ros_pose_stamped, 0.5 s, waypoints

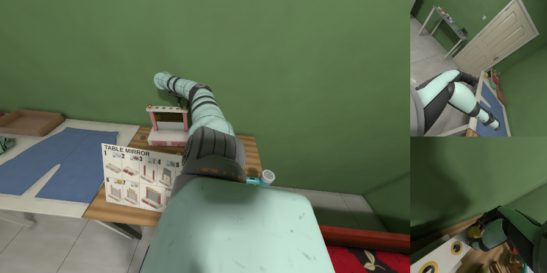R 257 -769 251, 0 1 -100, -87 -50 -1, 23, tips 12 21 105, 18 58 106, 3 56 105. L 407 108 363, 48 -88 1, -84 -46 29, 81, tips 13 10 103, 18 -89 104, 3 -89 105. Base. Head -80 45. Camera 31 -83 720, 9 -70 -71, -98 -17 5
right_pose: {position: {x: 0.2574, y: -0.7686, z: 0.2511}, orientation: {x: -0.866, y: 0.500, z: 0.000, w: 0.003}}
right_gripper: {position: 0.0234}
right_thumb: {thumb_x: 0.0122, thumb_y: 0.0214, thumb_z: 0.1045}
right_index: {index_x: 0.0181, index_y: 0.0583, index_z: 0.1058}
right_middle: {middle_x: 0.0031, middle_y: 0.0565, middle_z: 0.1051}
left_pose: {position: {x: 0.4074, y: 0.1082, z: 0.3627}, orientation: {x: 0.652, y: -0.264, z: 0.552, w: 0.449}}
left_gripper: {position: 0.0806}
left_thumb: {thumb_x: 0.0127, thumb_y: 0.0103, thumb_z: 0.1033}
left_index: {index_x: 0.0178, index_y: -0.0890, index_z: 0.1043}
left_middle: {middle_x: 0.0034, middle_y: -0.0895, middle_z: 0.1053}
base: {forward: 0.0000, left: 0.0000, turn_left: 0.000}
head: {pan: -1.396, tilt: 0.777}

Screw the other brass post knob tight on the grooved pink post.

right_pose: {position: {x: 0.2558, y: -0.7699, z: 0.2515}, orientation: {x: -0.994, y: 0.108, z: 0.001, w: 0.002}}
right_gripper: {position: 0.0282}
right_thumb: {thumb_x: 0.0123, thumb_y: 0.0198, thumb_z: 0.1045}
right_index: {index_x: 0.0180, index_y: 0.0609, index_z: 0.1058}
right_middle: {middle_x: 0.0031, middle_y: 0.0589, middle_z: 0.1051}
left_pose: {position: {x: 0.4070, y: 0.1082, z: 0.3629}, orientation: {x: 0.651, y: -0.264, z: 0.552, w: 0.448}}
head: {pan: -1.395, tilt: 0.777}
